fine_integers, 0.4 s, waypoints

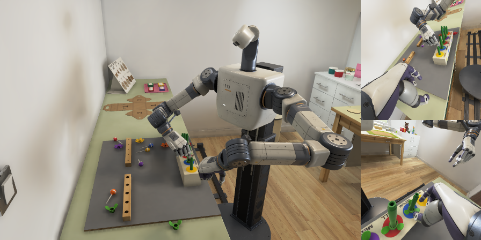R 390 -51 129, -34 9 -93, 3 100 8, 18, tips 15 24 124, 15 70 125, 6 43 69, -10 41 61, -22 41 55. L 495 232 201, -21 -8 -97, -25 97 -3, 28, tips 15 -17 124, 15 -78 125, 6 -44 74, -10 -40 66, -21 -39 59. Base. Camera 1101 789 806, -57 -71 -41, -78 62 1
38953,-5116,12881,-260,-27857,-1201,1754,1535,2403,12370,1491,6971,12512,634,4343,6905,-1029,4099,6087,-2202,4058,5545,49521,23239,20069,3672,-28928,835,2848,1469,-1723,12437,1498,-7758,12543,642,-4384,7407,-1005,-3987,6590,-2130,-3870,5944,0,0,0

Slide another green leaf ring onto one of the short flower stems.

40532,-9525,20731,-3036,-28204,-1294,1784,1539,2415,12468,1490,7047,12515,615,4334,7261,-980,4005,6546,-2150,3973,5899,57285,20606,14201,9279,-25887,2618,2369,1512,-2072,12387,1553,-7188,12495,644,-4383,7397,-1007,-3980,6594,-2099,-3872,5944,1,0,0
